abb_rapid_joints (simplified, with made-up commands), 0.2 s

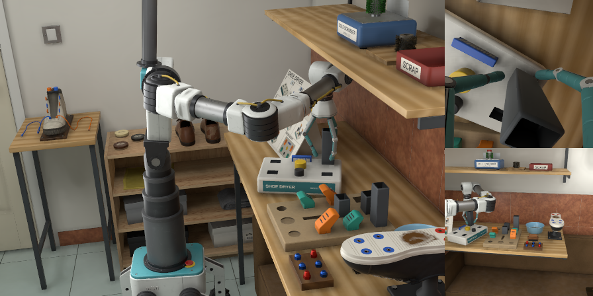R joints 89 43 -75 86 -98 98 -124, 607 -182 99, 5 0 -100, 97 -24 5, 57, tips 0 -32 199, 31 19 199, -31 18 199. Torso joints 274. Base. Camera 203 -1986 888, 2 92 -38, 100 -5 -5
MoveAbsJ [89.1,42.7,-74.6,86.3,-97.9,98.4,-124.0], v10, fine, tool0;
g_MoveTo 56.9;
Set_thumb [0.0,-32.5,198.7];
Set_index [31.0,19.0,199.0];
Set_middle [-30.7,18.4,198.7];
Set_torso [273.6];
Set_base [0.0,0.0,0.0];

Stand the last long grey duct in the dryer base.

g_MoveTo 86.4;
Set_thumb [0.0,-49.5,199.7];
Set_index [44.0,26.0,200.0];
Set_middle [-44.7,25.4,199.8];
Set_base [-0.1,0.0,0.0];
